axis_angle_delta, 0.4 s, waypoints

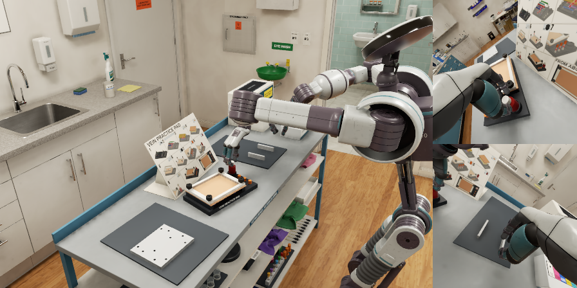R 599 -280 164, 0 1 -100, 100 -5 0, 24, tips 21 35 153, 30 80 155, 6 80 154. L 709 39 110, 0 2 -100, -8 -100 -3, 27, tips 21 -34 154, 34 -82 155, 9 -82 155. Base. Camera -115 1495 1023, 48 -76 -44, -85 -52 -3

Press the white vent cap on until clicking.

right position: 0.0 0.0 0.1; rotation: -0.09 0.34 -0.94 0.6; gripper: 2.5; thumb: 0.0 -0.1 0.0; index: 0.0 0.0 0.0; middle: 0.0 -0.1 0.0
left position: 0.0 0.7 1.8; rotation: 0.80 0.60 0.01 0.5; gripper: 2.6; thumb: 0.0 -0.1 0.1; index: 0.0 0.0 0.0; middle: 0.0 0.0 0.0
base: 0.0 0.0 0.0
